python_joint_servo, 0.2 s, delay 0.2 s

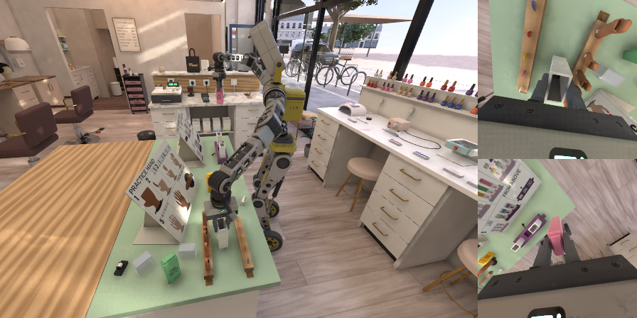R joints 135 45 -117 99 -59 93 -118, 420 -220 398, 0 0 -100, -25 -97 0, 23. L joints 83 85 -121 39 121 -67 60, 244 741 101, 0 0 -100, 92 38 0, 34. Torso joints 456. Base. Camera 139 1242 696, 8 -86 -51, -99 -10 2
right.servo_j([2.363, 0.787, -2.040, 1.732, -1.026, 1.620, -2.066])
right.gripper.move(0.023)
left.servo_j([1.455, 1.481, -2.120, 0.677, 2.116, -1.164, 1.046])
left.gripper.move(0.034)
torso.move(0.456)
base.move(0.000, 0.000, 0.000)

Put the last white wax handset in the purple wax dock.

right.servo_j([2.364, 0.787, -2.039, 1.732, -1.026, 1.621, -2.066])
right.gripper.move(0.000)
left.servo_j([1.762, 1.718, -1.780, 1.095, 1.557, -1.537, 1.176])
left.gripper.move(0.000)
